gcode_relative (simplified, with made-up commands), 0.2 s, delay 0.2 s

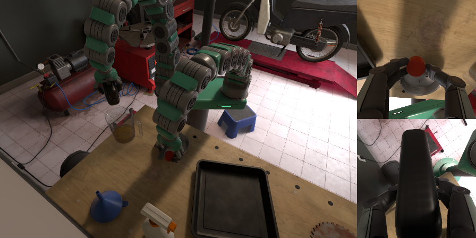R 313 -482 184, -31 -15 -94, -43 90 0, 49, tips 0 -33 145, 12 34 147, -12 34 147. L 609 -196 89, -11 -2 -99, -41 -91 7, 30, tips 0 24 145, 12 -23 147, -12 -23 147. Camera 1034 -179 740, -69 3 -72, 1 100 2

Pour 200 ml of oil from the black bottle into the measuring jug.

T1 G91 G1 X-0.4 Y-0.1 Z-1.1 A1.1 B-1.9 C0.0 S34.3
T2 G91 G1 X0.0 Y0.0 Z0.0 A0.0 B0.0 C0.0 S14.8
